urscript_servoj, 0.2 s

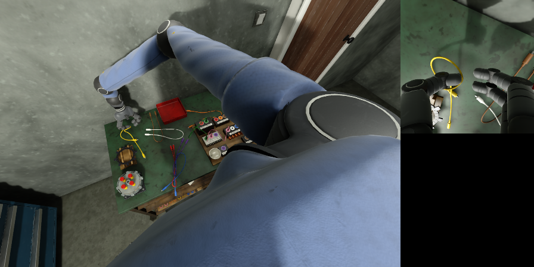R joints 82 14 -118 68 -59 2 -126, 873 -66 872, 1 0 -100, 4 -100 0, 22, tips 0 -23 158, 15 21 160, -15 21 160. Torso joints 941. Base. Head -39 58. Camera 113 -48 1741, 40 -33 -85, -63 -77 0
servoj([1.4262, 0.2482, -2.0552, 1.1831, -1.0255, 0.0413, -2.1932])
rq_move(219)
set_thumb([0.000, -0.023, 0.158])
set_index([0.015, 0.021, 0.160])
set_middle([-0.015, 0.021, 0.160])
set_torso([0.941])
set_base([0.000, 0.000, 0.0000])
set_head([-0.6877, 1.0124])

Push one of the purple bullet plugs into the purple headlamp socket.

servoj([1.4308, 0.2480, -2.0534, 1.1837, -1.0334, 0.0480, -2.1938])
set_base([0.000, 0.000, 0.0002])
set_head([-0.6859, 1.0123])
